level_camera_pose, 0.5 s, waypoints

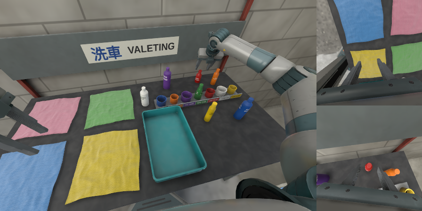R 296 439 736, 5 87 50, 100 0 -10, 64. L -369 346 168, 14 99 3, -21 0 98, 61. Base. Head -12 48. Camera 574, 0 74 67, 100 0 0
R574610434505587550600500490064 L408586292514599503479500598061 B500500500 E500500

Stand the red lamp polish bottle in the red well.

R575616437505586550600500490052
